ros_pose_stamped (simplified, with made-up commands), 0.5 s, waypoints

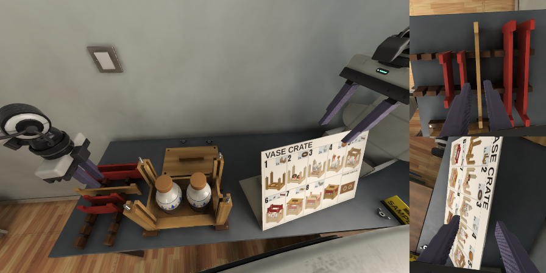R 340 -420 328, 0 0 -100, 100 6 0, 60. L 437 296 139, 0 0 -100, 100 -4 0, 22. Base. Head -12 46. Camera 148 -17 579, 68 -15 -72, -21 -98 0
right_pose: {position: {x: 0.3403, y: -0.4199, z: 0.3275}, orientation: {x: -0.686, y: -0.728, z: -0.001, w: 0.001}}
right_gripper: {position: 0.0605}
left_pose: {position: {x: 0.4372, y: 0.2963, z: 0.1395}, orientation: {x: -0.720, y: -0.694, z: 0.003, w: 0.000}}
left_gripper: {position: 0.0219}
base: {forward: 0.0000, left: 0.0000, turn_left: 0.000}
head: {pan: -0.211, tilt: 0.803}

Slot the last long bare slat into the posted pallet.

right_pose: {position: {x: 0.3404, y: -0.4201, z: 0.3275}, orientation: {x: -0.686, y: -0.728, z: -0.001, w: 0.001}}
left_pose: {position: {x: 0.4383, y: 0.2973, z: 0.0697}, orientation: {x: -0.753, y: -0.658, z: -0.002, w: 0.000}}
